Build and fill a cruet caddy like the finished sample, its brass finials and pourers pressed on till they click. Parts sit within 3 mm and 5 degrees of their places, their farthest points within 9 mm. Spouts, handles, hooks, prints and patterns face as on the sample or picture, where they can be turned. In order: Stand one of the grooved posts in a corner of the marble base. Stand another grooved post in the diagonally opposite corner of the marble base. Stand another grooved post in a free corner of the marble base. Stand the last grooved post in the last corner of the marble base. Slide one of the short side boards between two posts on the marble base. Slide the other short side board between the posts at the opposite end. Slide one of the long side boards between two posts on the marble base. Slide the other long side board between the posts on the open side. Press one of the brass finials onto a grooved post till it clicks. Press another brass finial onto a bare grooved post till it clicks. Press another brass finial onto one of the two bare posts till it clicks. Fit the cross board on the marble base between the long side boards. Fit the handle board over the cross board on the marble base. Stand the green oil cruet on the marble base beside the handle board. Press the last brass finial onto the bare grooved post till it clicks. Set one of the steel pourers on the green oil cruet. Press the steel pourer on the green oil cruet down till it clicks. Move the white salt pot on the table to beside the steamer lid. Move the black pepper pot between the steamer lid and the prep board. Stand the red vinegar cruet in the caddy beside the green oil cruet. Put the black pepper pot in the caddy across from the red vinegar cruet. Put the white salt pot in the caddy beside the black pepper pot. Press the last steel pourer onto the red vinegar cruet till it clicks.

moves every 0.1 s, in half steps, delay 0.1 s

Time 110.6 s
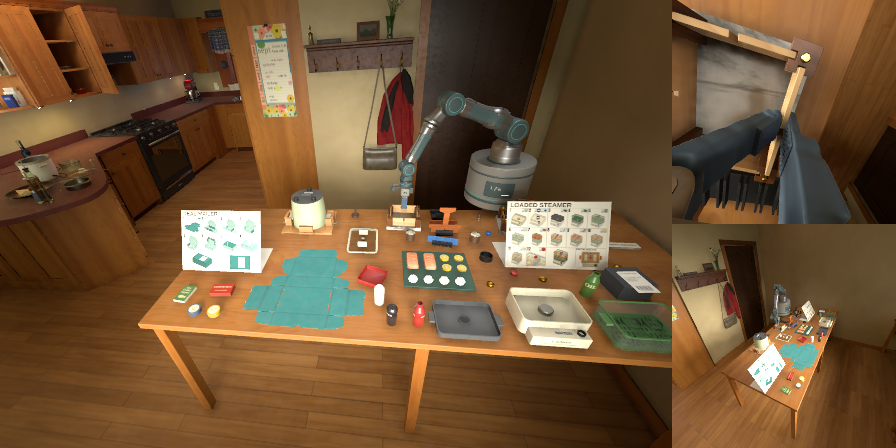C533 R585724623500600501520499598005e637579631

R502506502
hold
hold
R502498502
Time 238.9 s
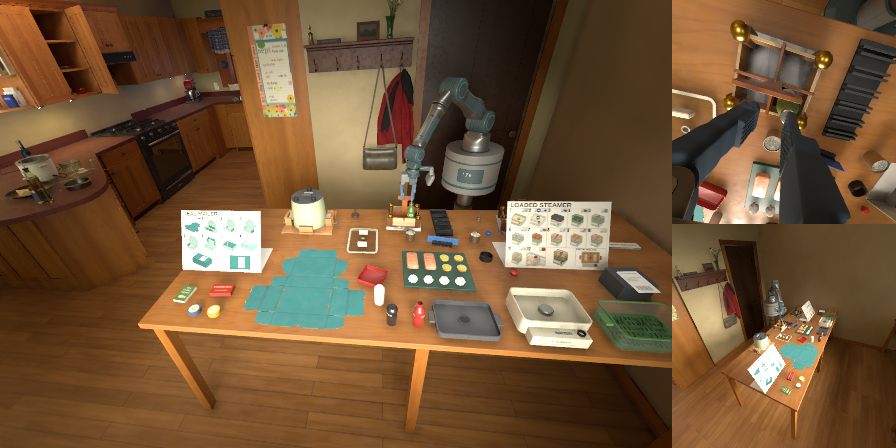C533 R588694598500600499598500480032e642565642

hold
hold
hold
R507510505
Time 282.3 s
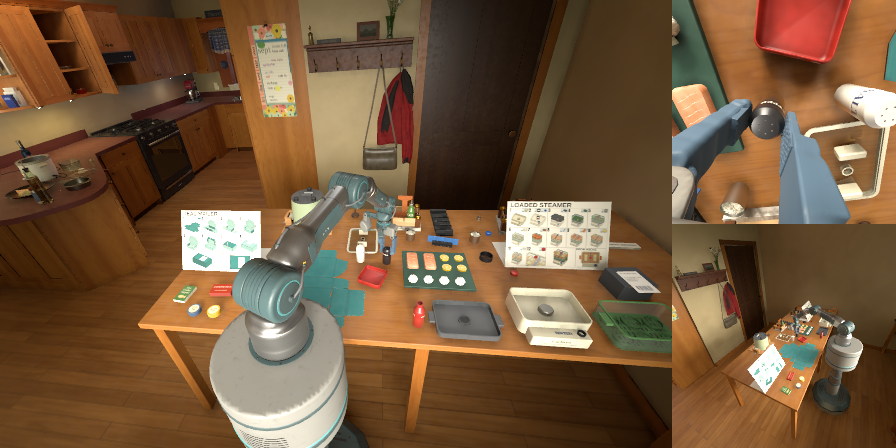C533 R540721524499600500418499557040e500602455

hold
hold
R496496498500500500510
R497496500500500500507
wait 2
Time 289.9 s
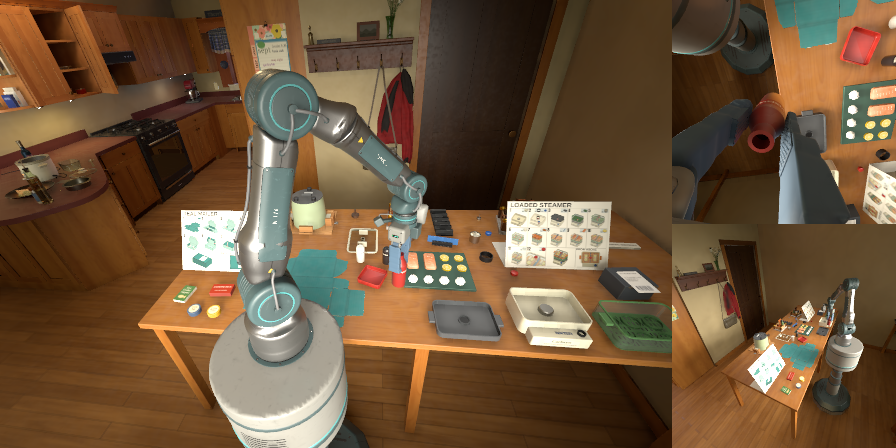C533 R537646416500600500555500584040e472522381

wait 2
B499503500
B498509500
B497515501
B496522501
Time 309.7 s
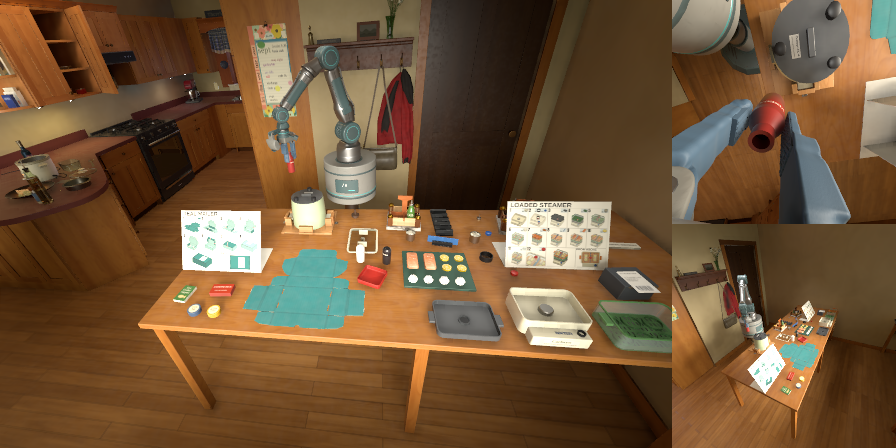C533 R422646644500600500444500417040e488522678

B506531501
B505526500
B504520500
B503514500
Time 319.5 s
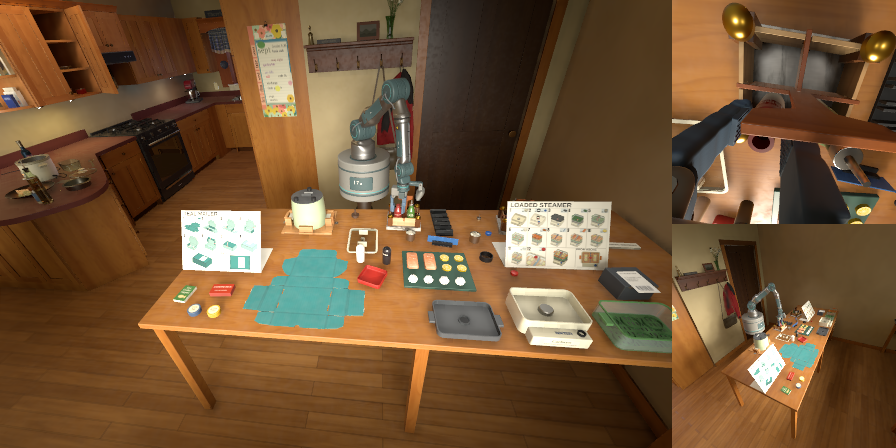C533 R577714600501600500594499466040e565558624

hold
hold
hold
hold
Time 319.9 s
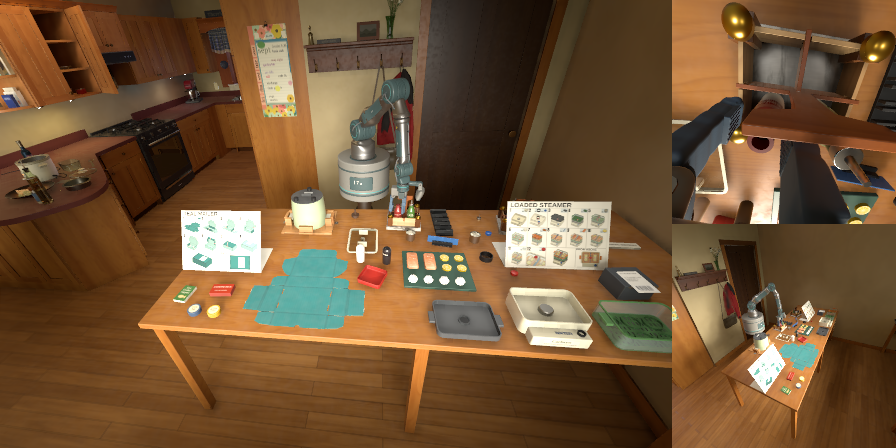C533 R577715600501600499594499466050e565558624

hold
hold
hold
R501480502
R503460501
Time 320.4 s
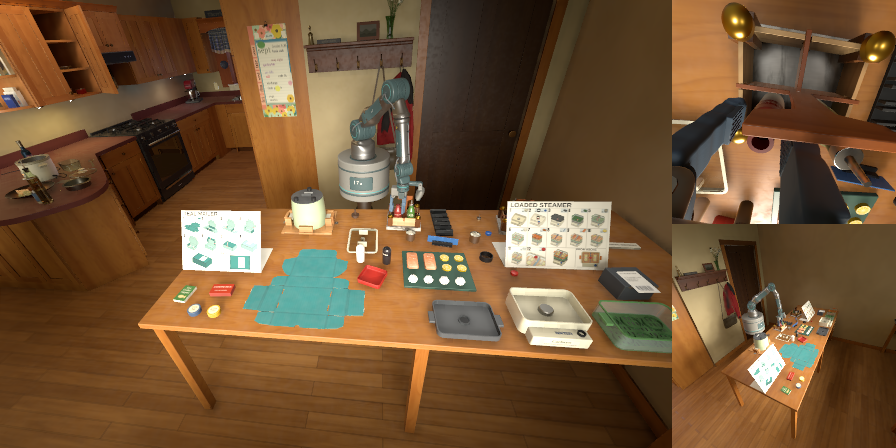C533 R577714600501600500594499466047e565558624

R501436502
R497428499
R489444474
R479468444501502502500
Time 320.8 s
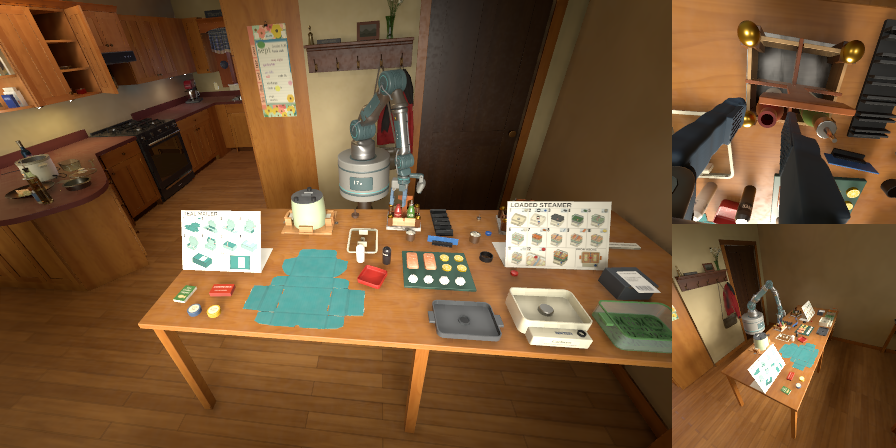C533 R577702599501600499594498466047e562550630

R469488414501512502500
R462498397500522500503
R458502390500524500500
R458504389498522501500
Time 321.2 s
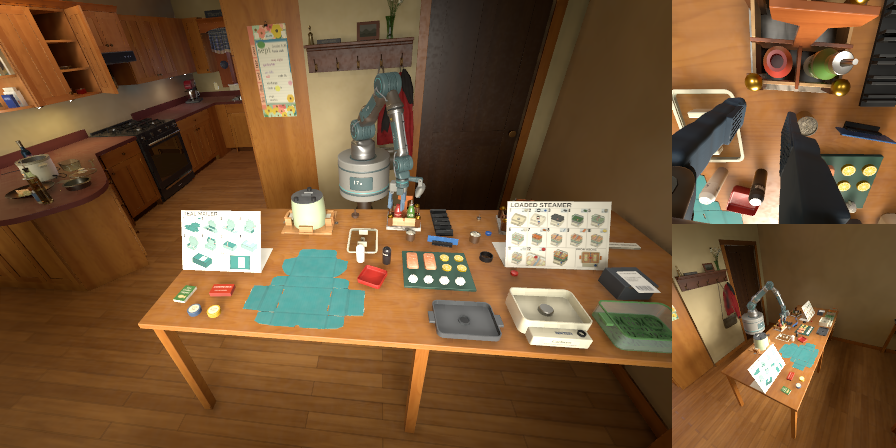C533 R571700580501600500590499456049e556551626

R459504389498522501500
R458506388498520501500
R457506388498520501500
R457506389498520501503
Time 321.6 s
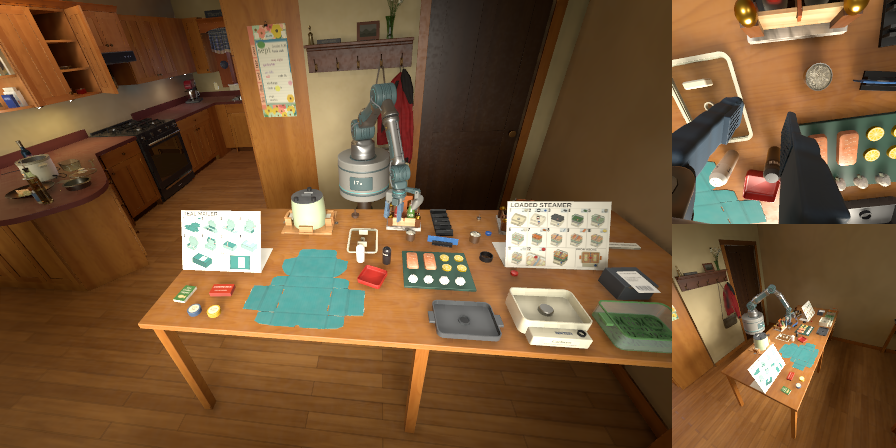C533 R562702556500600500582500443050e550561616

R459506389497520500500
R460506390497522500500
R460508393498522501500
R463510398499520501500
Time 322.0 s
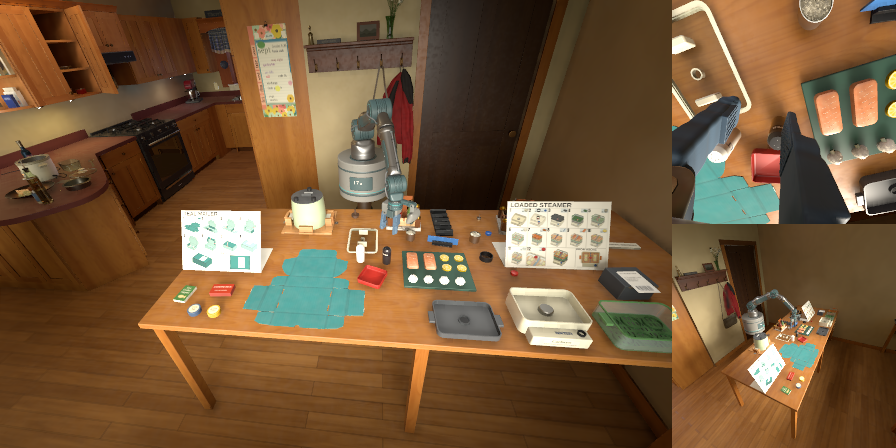C533 R554703532500600501572500431053e544575606

R471518419497514500500
R478524444
R489526474
R497520492
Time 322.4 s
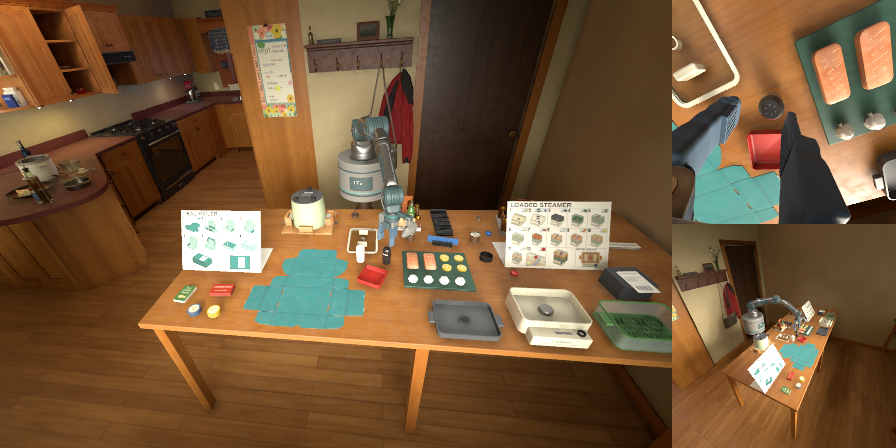C533 R548708516500600501567500425053e541593599

R501510501
R500502503
hold
hold
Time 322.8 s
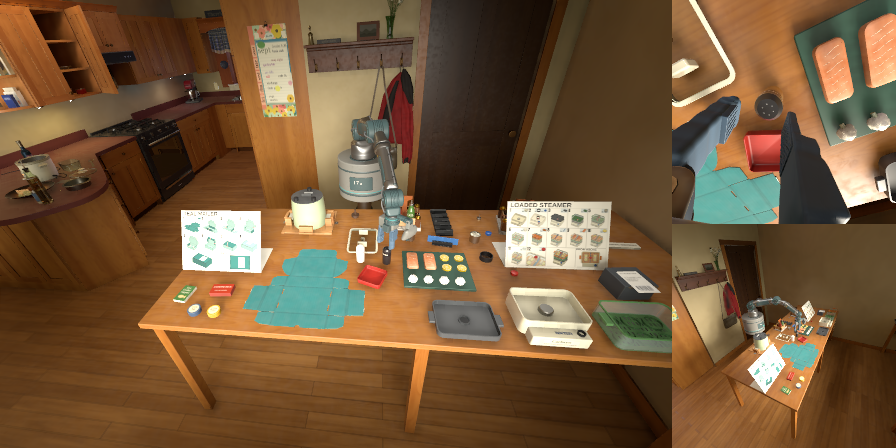C533 R548711516500600500567500426053e540597598

R502512507
R505526510
R503536508
R499536504500500500495
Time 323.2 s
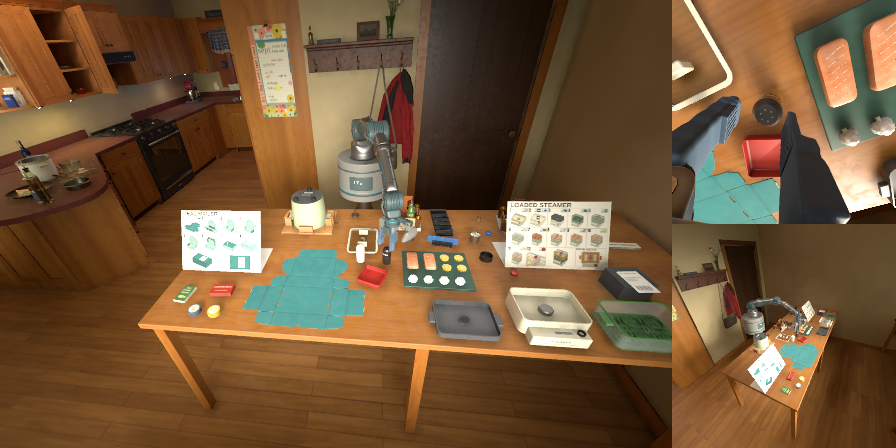C533 R549715517500600500567500426053e541598598

R496530504
R495520506
hold
hold
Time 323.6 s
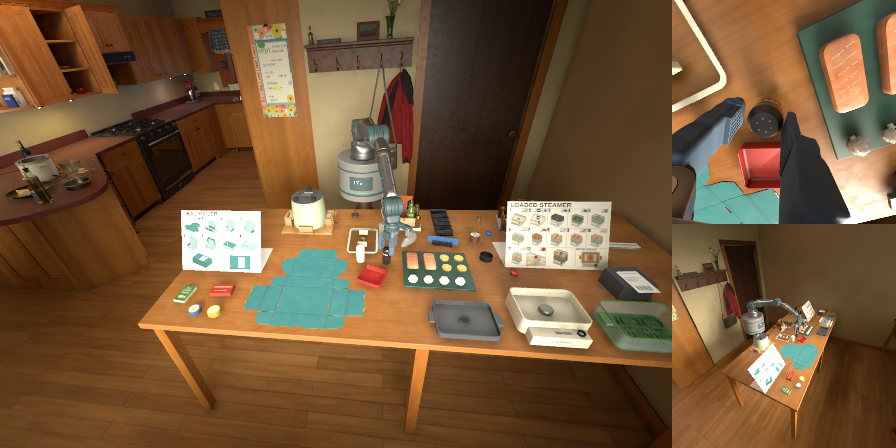C533 R549721517500600500567500426048e541603597

hold
R499498504500500500460
R499498504500500500460
R499498504500500500490
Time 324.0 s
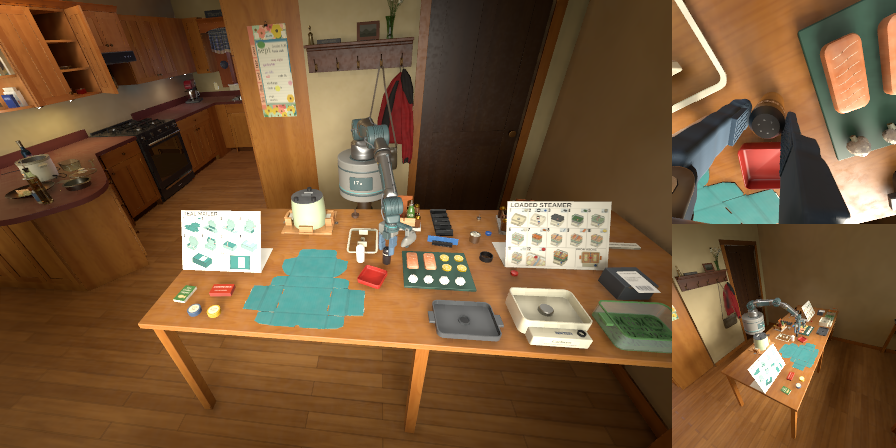C533 R549721517500600500567500426040e541603597

R500498503500500500490
R500498503500500500490
hold
hold
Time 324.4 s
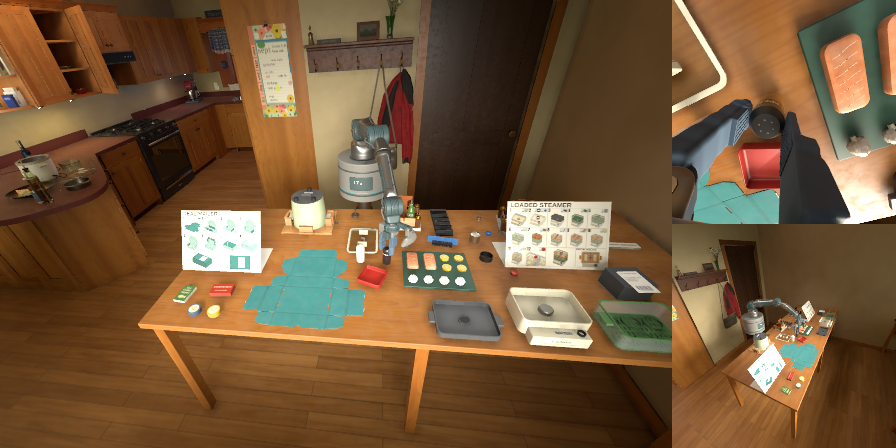C533 R549721517500600500567500426040e541603597

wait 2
R497480503
R497460503
R497434503
R499420504
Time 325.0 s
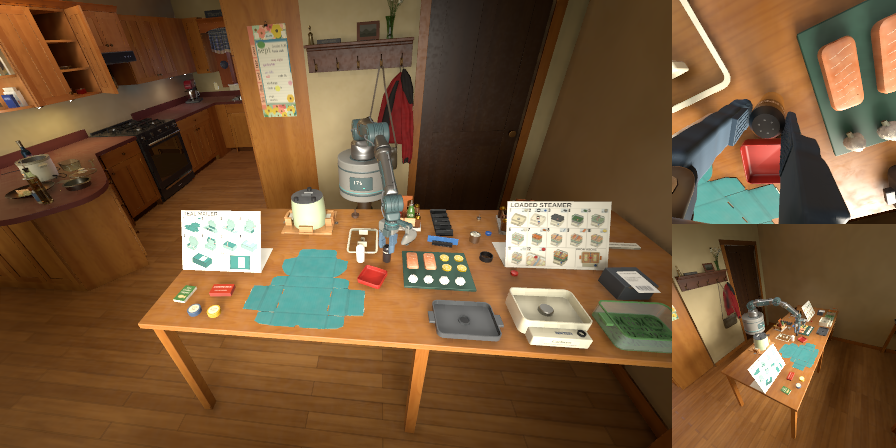C533 R549714517500600500567500426040e541597598

R500422503
R499438501
R499464501
hold
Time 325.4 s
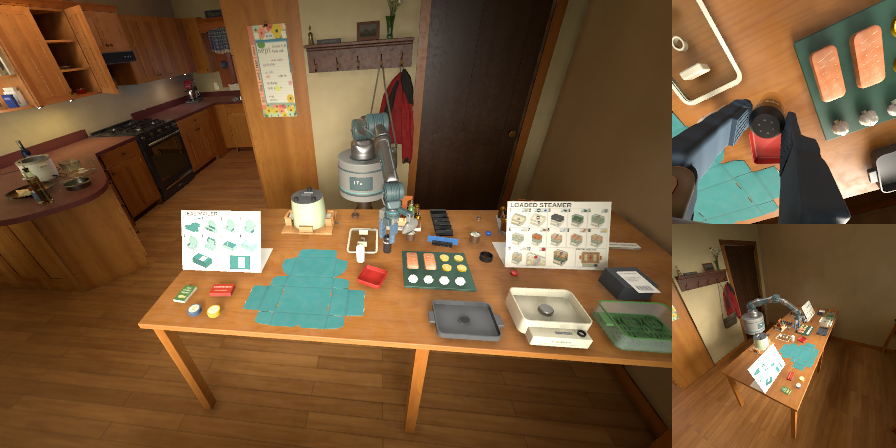C533 R549702517500600500567500426040e541590600

hold
hold
B500496500
B500484500
B501470500
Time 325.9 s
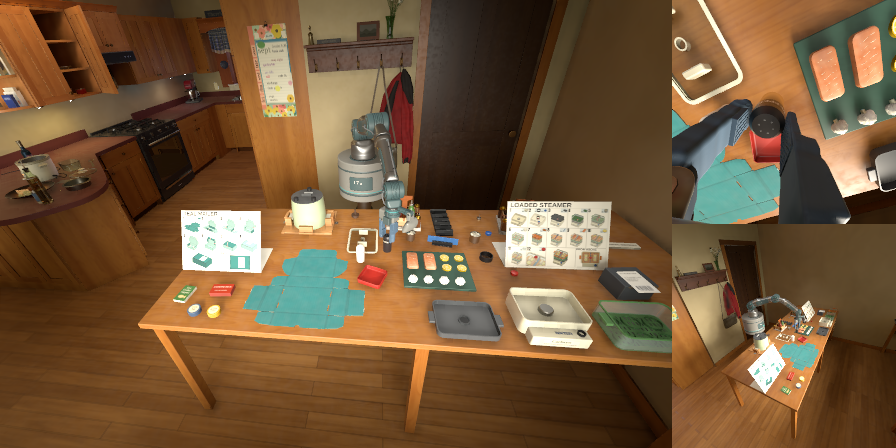C533 R549702517500600500567500426040e540589600

B501463500
B501468499
B501483499
hold
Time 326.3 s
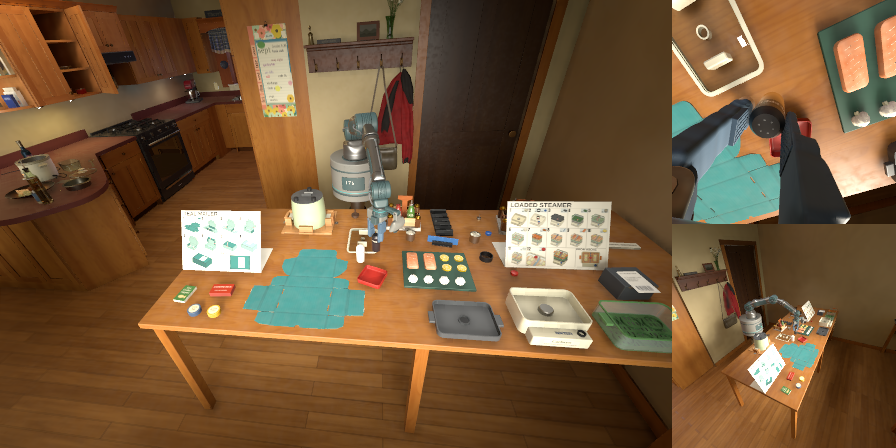C533 R534701520501600500567500425040e527589603

hold
hold
hold
hold
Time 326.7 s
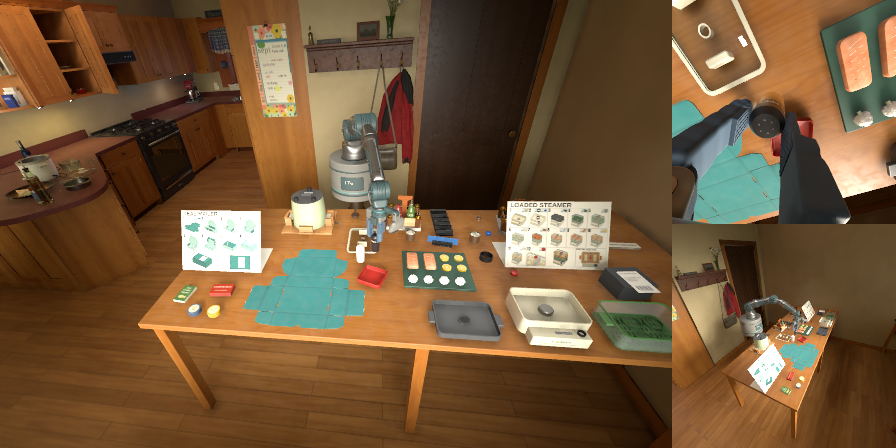C533 R535702520500600500567500425040e526589603

hold
hold
R499476504
R497450503
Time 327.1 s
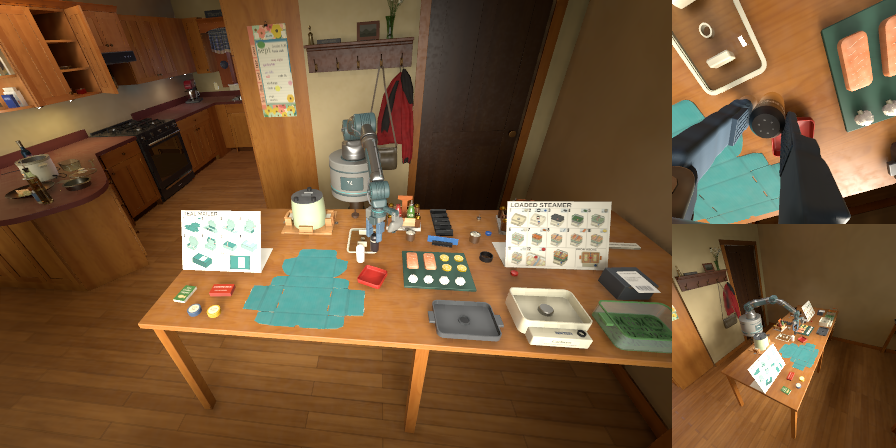C533 R534702520500600500567500425040e526589603

R497418503
R499400504
R499382504
R500378506
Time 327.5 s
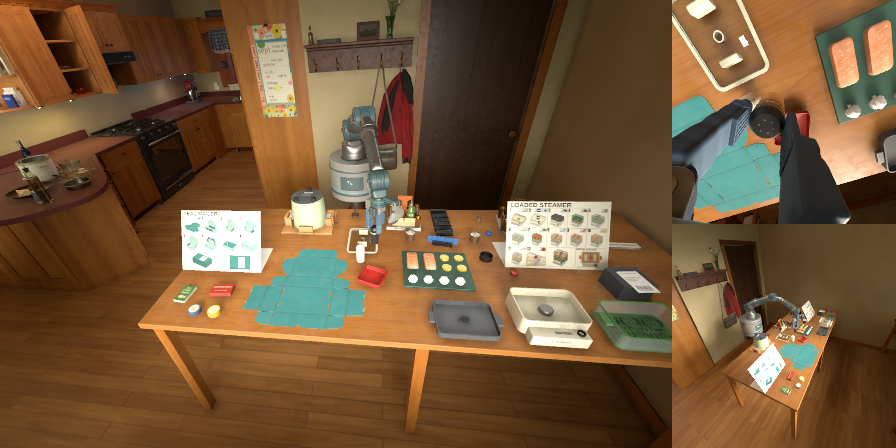C533 R534687520500600499567500425040e526580606

R505392512500498500500
R516418527500496500500
R534452555500488500500
R555476580500482500500
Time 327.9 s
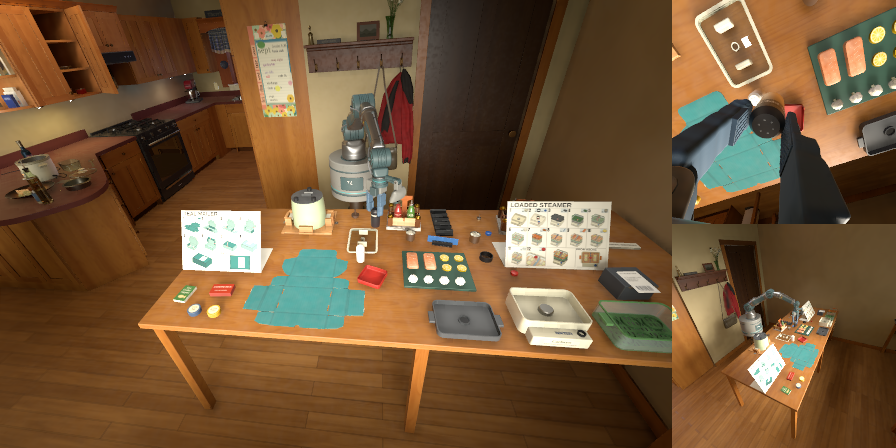C533 R536666522500600499568499426040e526568612

R568488599500478500500
R573488607501476499500
R571490611501476499500
R568492612502476499500
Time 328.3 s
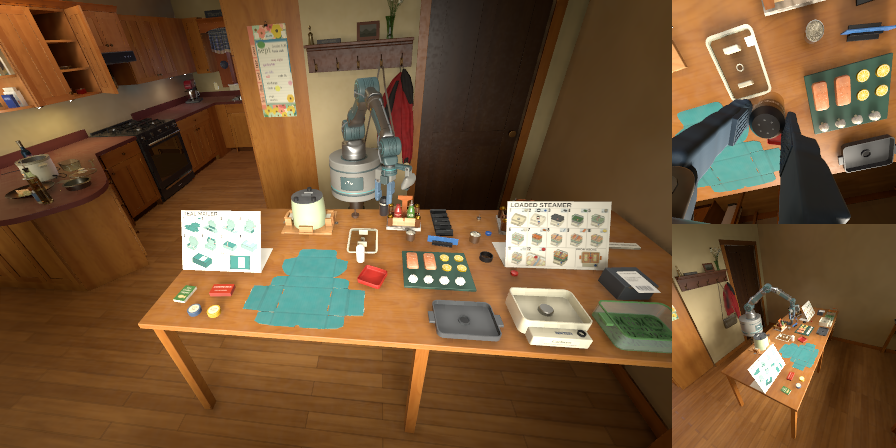C533 R549663541500600498578499437040e532553625

R564492617502476499500
R560492618502476499500
R557494620502476499500
R553494621502476499500
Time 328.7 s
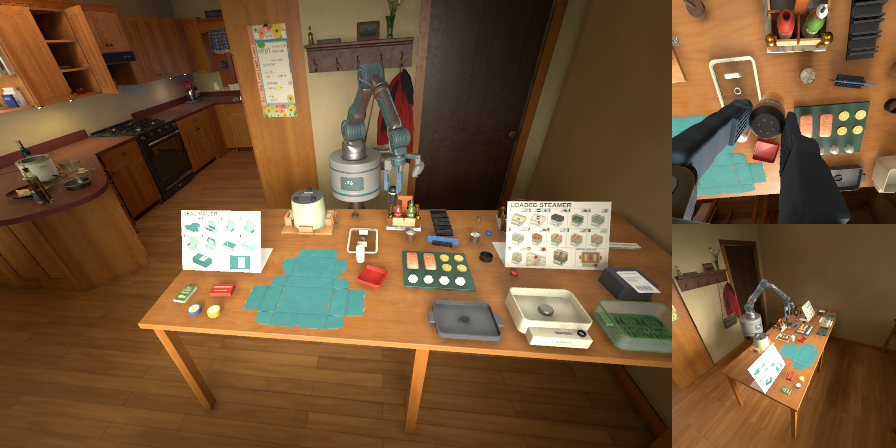C533 R565661567501600498589498454040e538538643

R546494625502476499500
R540496626502476499500
R535498628502476499500
R532498626502476499500
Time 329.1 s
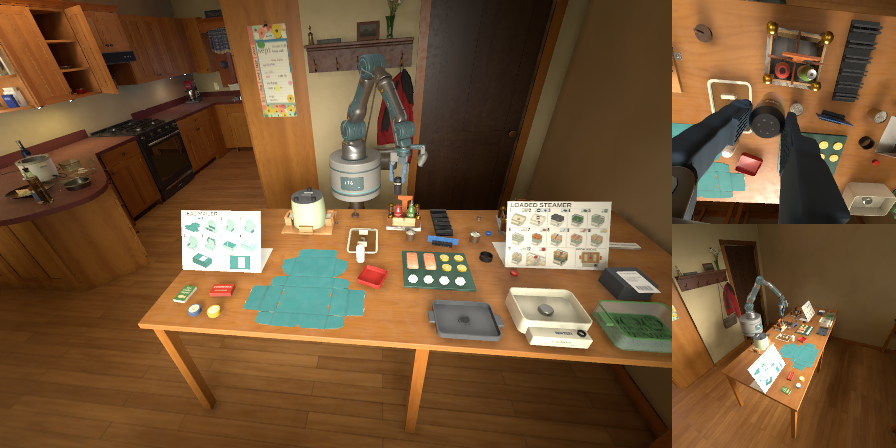C533 R573661590501600498595498468040e540532654

R529500614501478498500
R525510597501480498500
R516540562502488500500
R509572529
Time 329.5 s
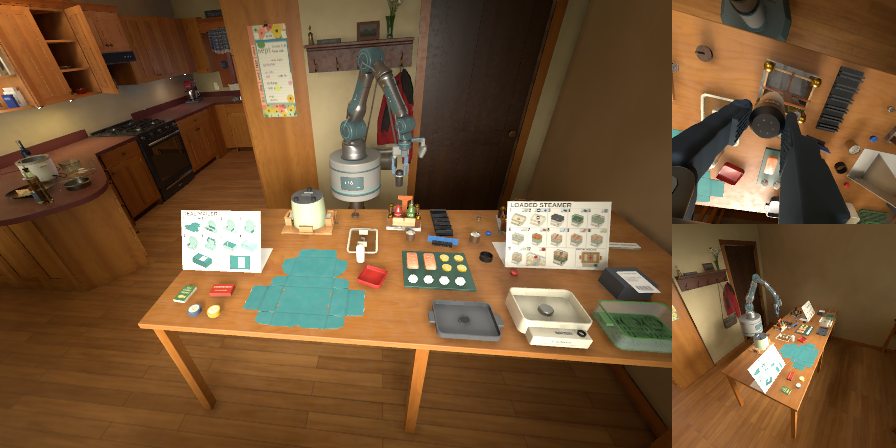C533 R579662614502600498599498484040e541527666

R503602508
R499614504
R497604505
R498584502
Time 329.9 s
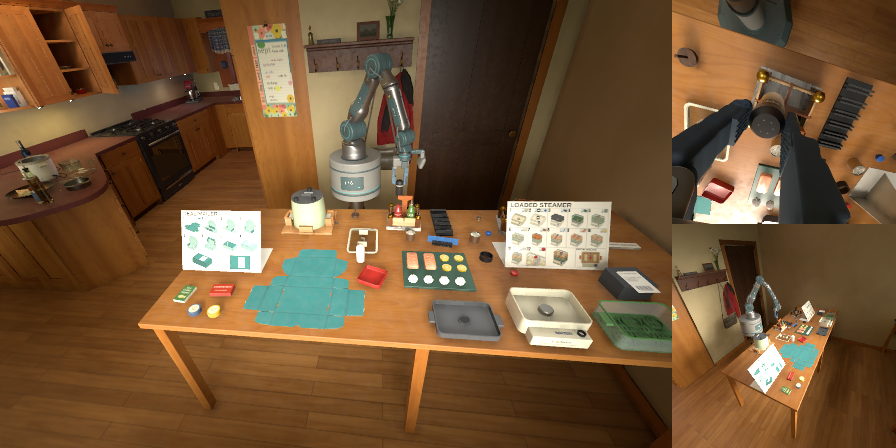C533 R581685617501600500599499486040e553538652

R498558502
R498534502
R498512502
R498502502
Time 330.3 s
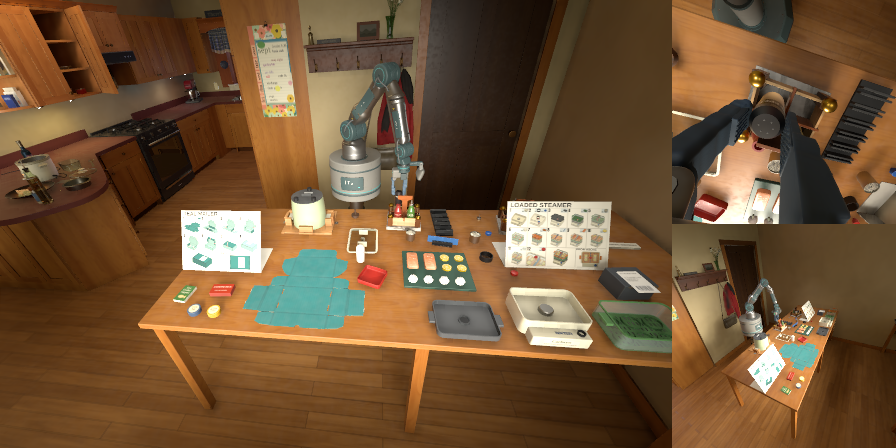C533 R581696617502600499599498486040e557543647

hold
hold
R498508500500498500500
R498522498
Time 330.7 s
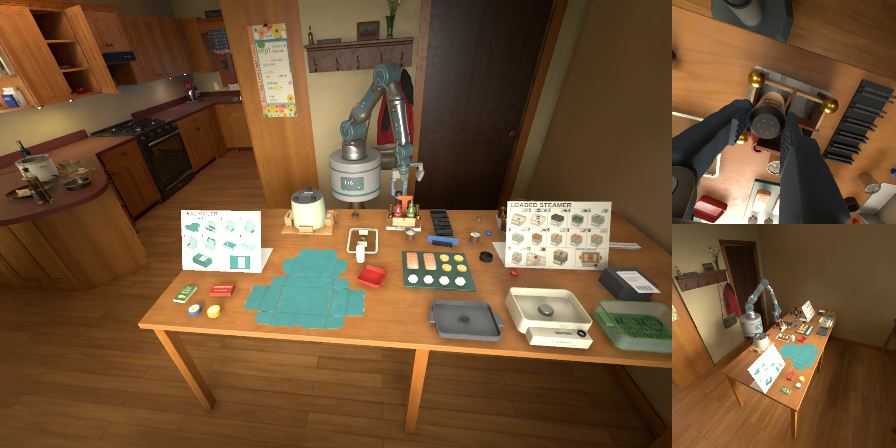C533 R581697617502600499599498486040e558544646

R497540496
R497548496
R498550498
R500546498
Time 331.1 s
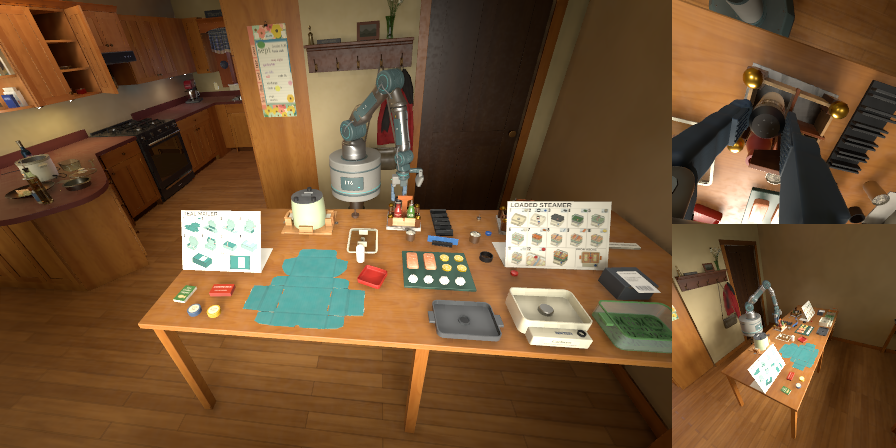C533 R580706616502600499599498487040e561550641

R498534500
R498522502
R498512502
R498508502
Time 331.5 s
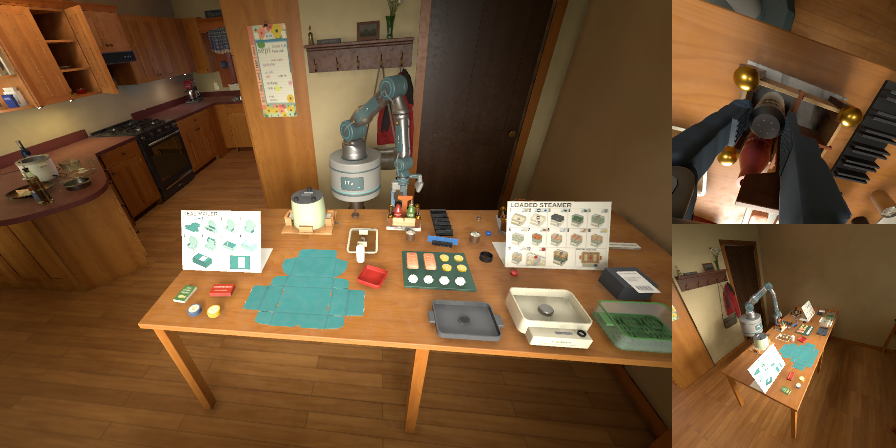C533 R580714616502600499599498487040e565557636

R498504502
hold
hold
hold
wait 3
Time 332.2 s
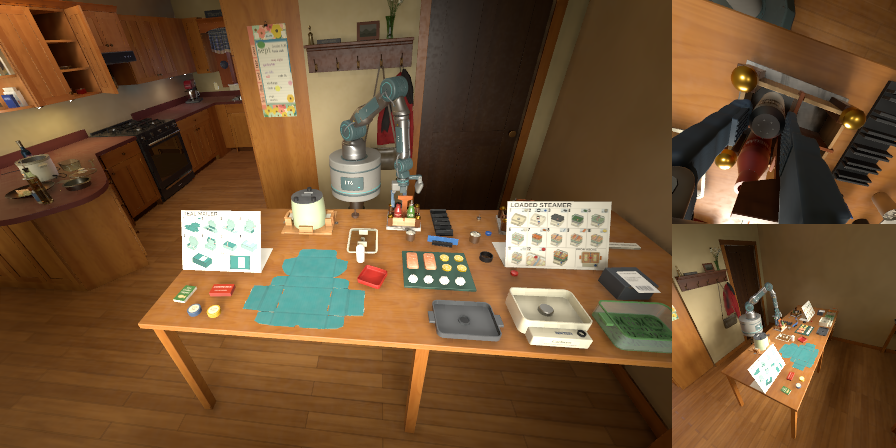C533 R580714616502600499599498487040e565557635

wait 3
R498498500
R498500500
R498502502
hold
hold
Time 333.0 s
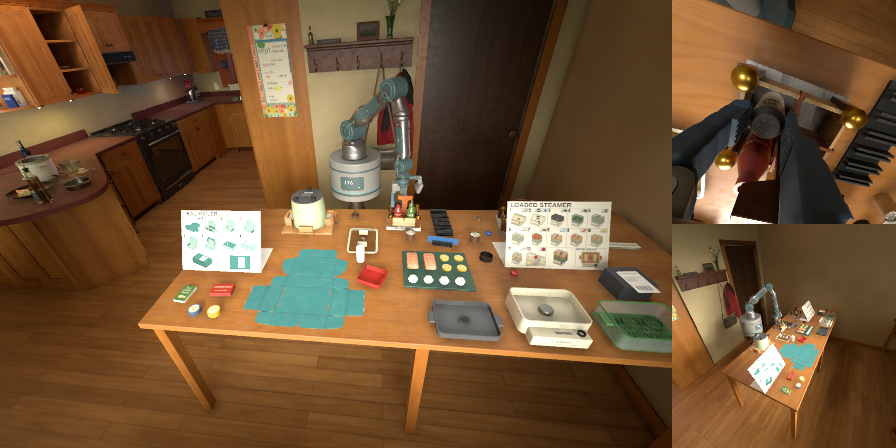C533 R580715616501600499599499487040e565558635

R498498502
R498498502500500498510
R498498502500500498507
R498498502500500500500
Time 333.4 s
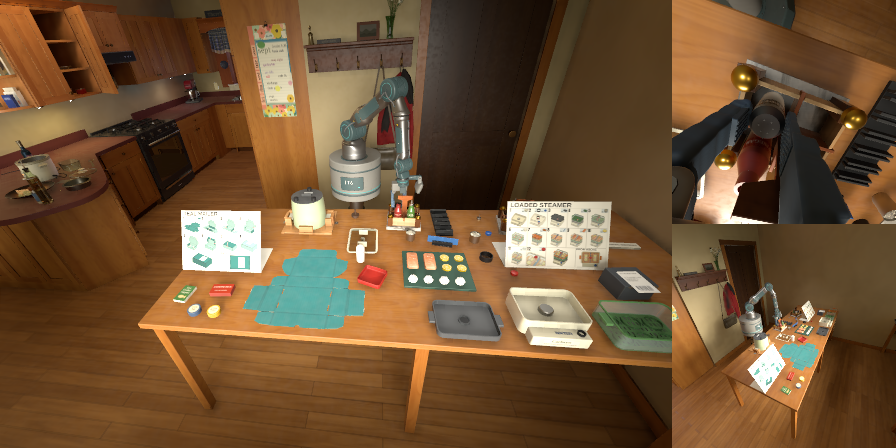C533 R580715616502600499599498487044e565558635

hold
hold
hold
R500476502
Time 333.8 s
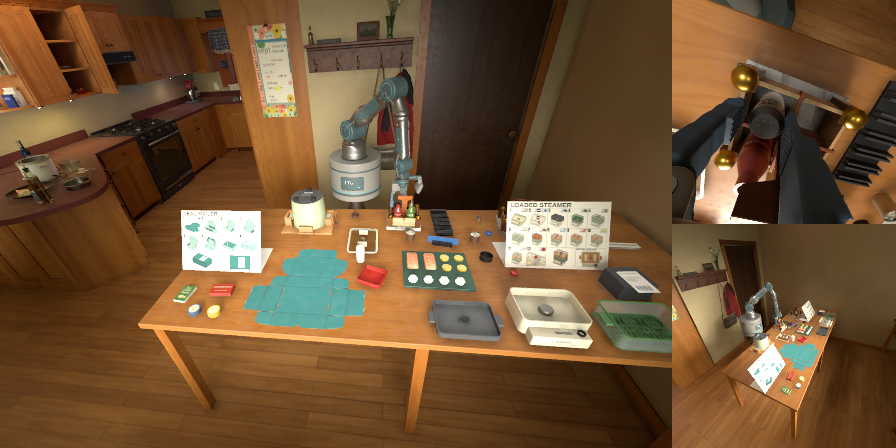C533 R580715616502600499599498487047e565558635

R502454502
R502426502
R498408502
R498396502
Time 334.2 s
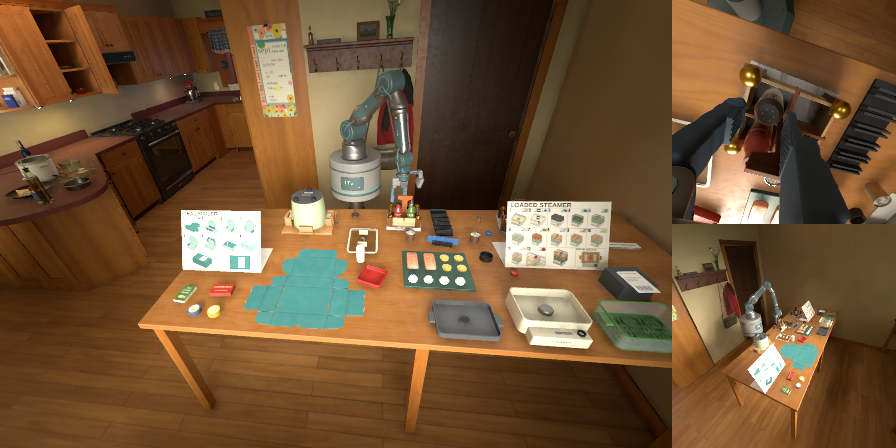C533 R581704616502600499599498487047e562551639

R494400497500498500500
R479426477500492500500
R460458453500486502500
R442482426500478502500
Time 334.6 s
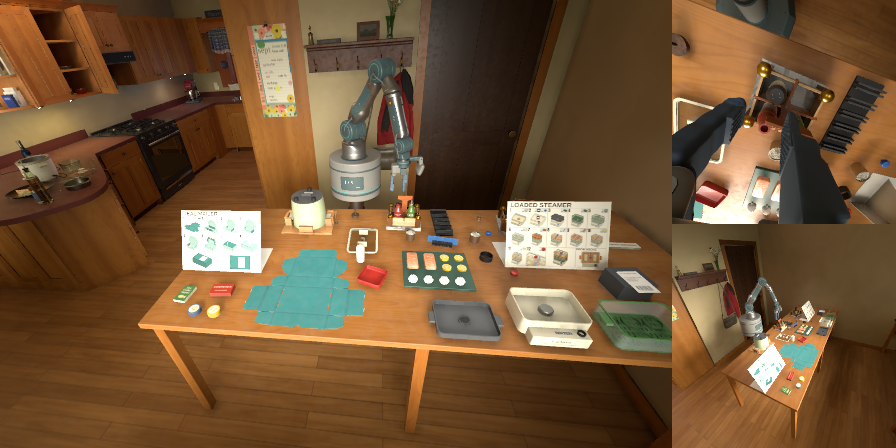C533 R577686611502600499600498492047e550538649

R430490407500474502503
R423494403500472502500
R420494401500470502500
R421494400498470502500
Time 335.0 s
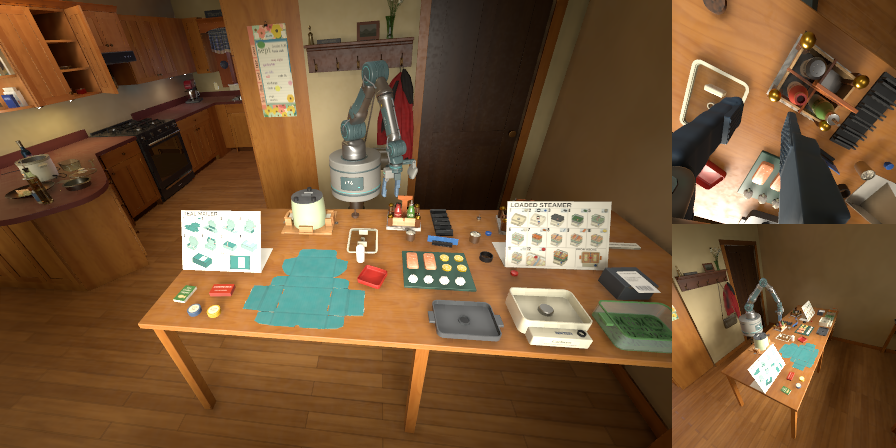C533 R564685593502600500600498510050e543540642

R420494399498470502500
R421494400498470502500
R419494398500470502500
R420494399499470502503
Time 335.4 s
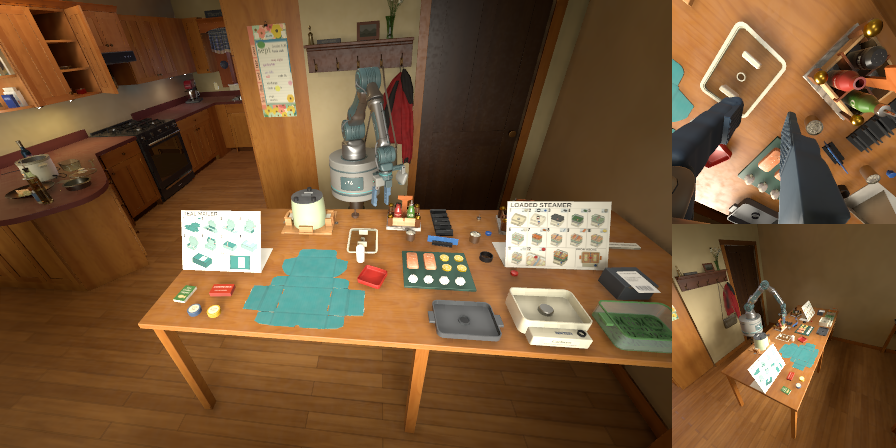C533 R548684572502600500595498531050e534545633

R420496399497470501500
R421494399497470503500
R421494401498470504500
R425494405499472502500
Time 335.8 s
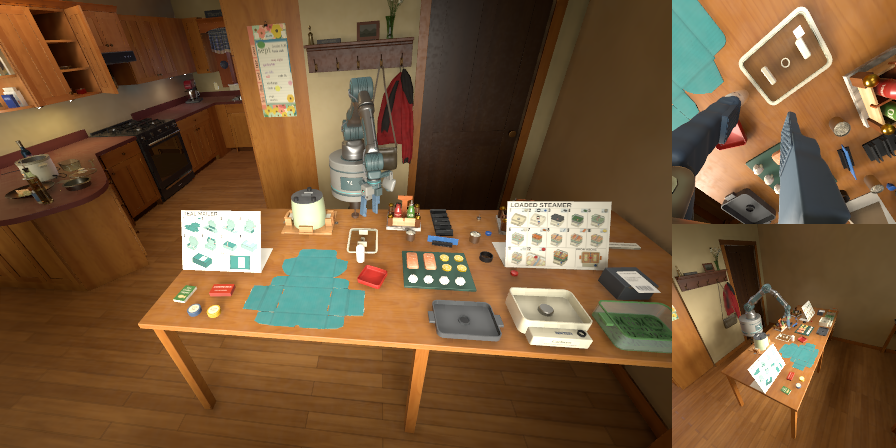C533 R529683547501600500584499554053e523557620

R431498411499474502500
R445514432497480500500
R465538454497486500500
R483570480
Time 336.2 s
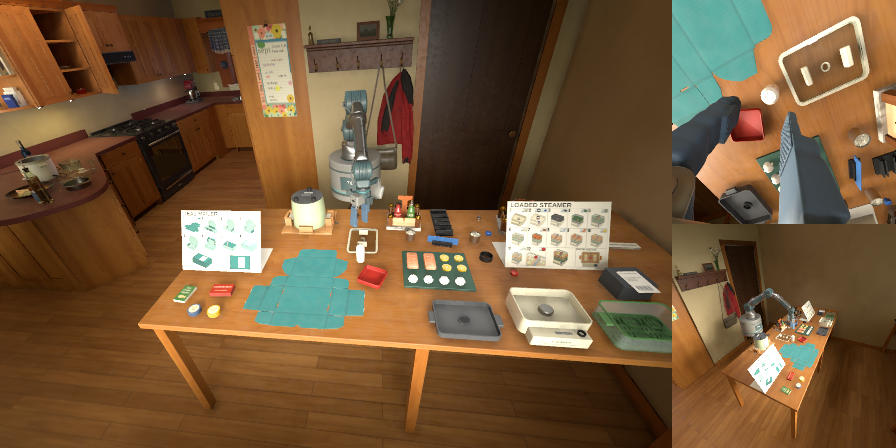C533 R518687532501600500575499566053e517569611

R494594495499498502500
R501596501
R503582503
R500554503
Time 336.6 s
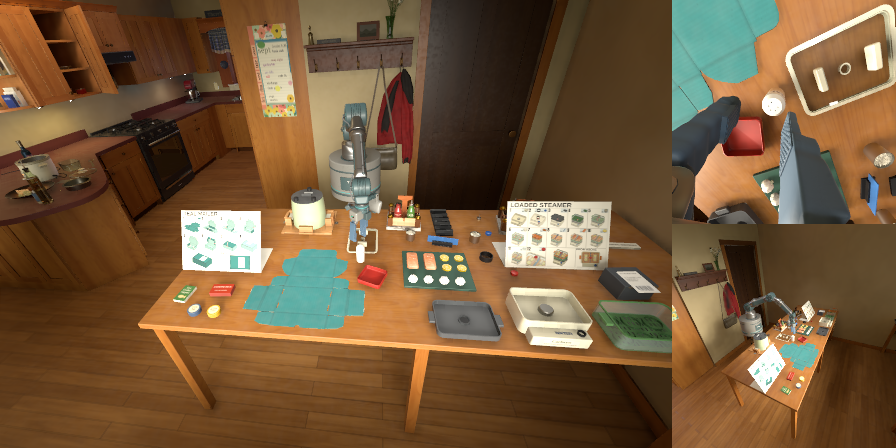C533 R517706531500600501574499567053e517581605

R497532503
R499512501
R500502503
R500498503
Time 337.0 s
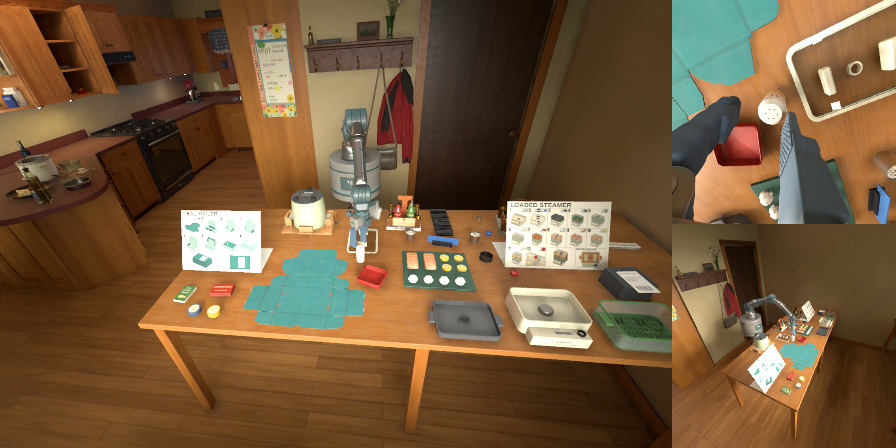C533 R517710531500600500574500567053e517584604

hold
R500500503
R504510504
R506524505
R506534505
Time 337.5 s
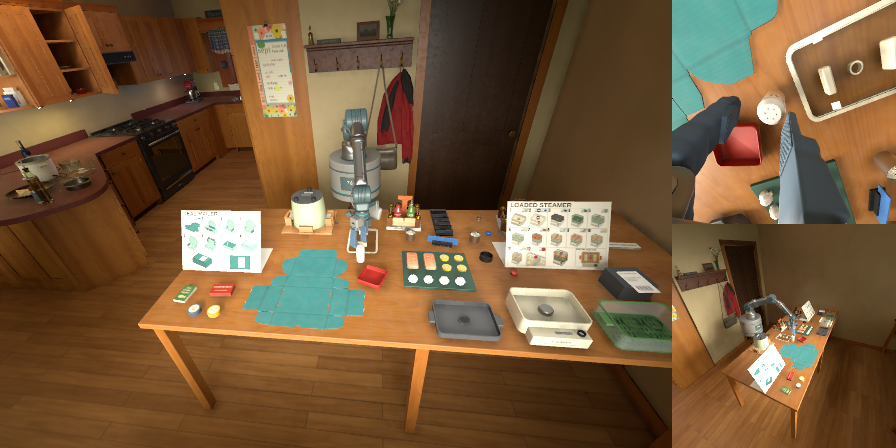C533 R517711531500600500574500567053e517584604

R502538504500500500495
R497530500
R496520499
R496506499
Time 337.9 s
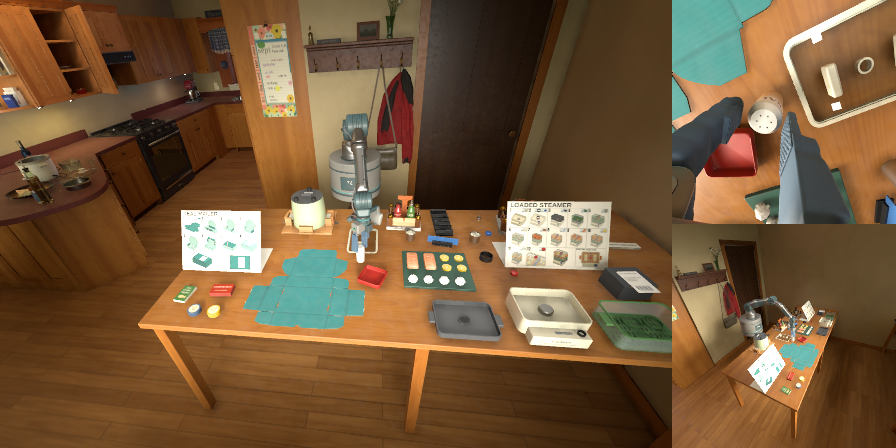C533 R518720531500600500574500567048e517591602

hold
hold
R499496501499500501460
R499496501499500501460
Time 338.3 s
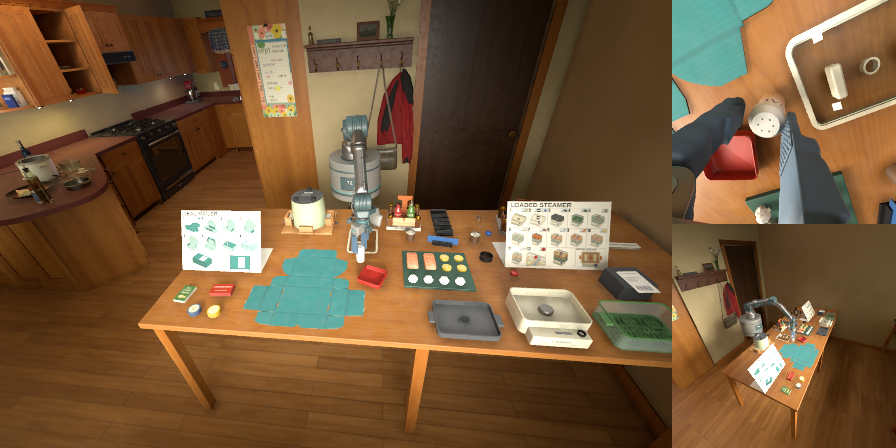C533 R518720531500600500574500567044e517591602

R500496503500500500490
R500496503500500500490
R499496501499500499490
hold
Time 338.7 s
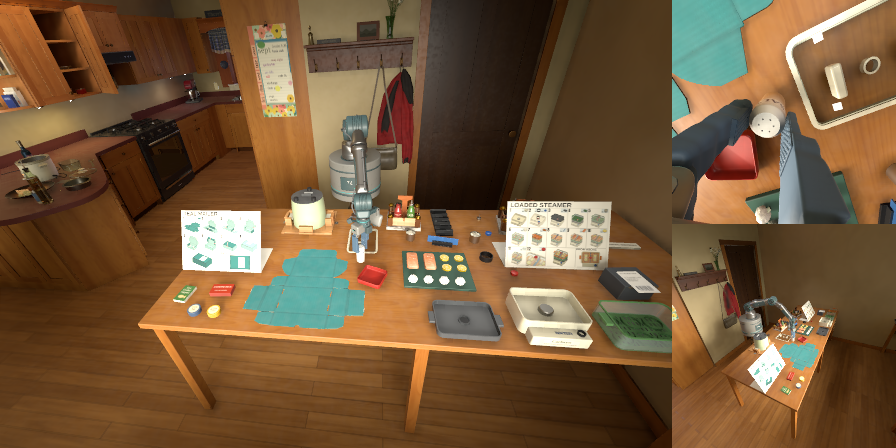C533 R518720531500600500574500567040e517591602

R497496503500500500500
hold
R500498503
hold
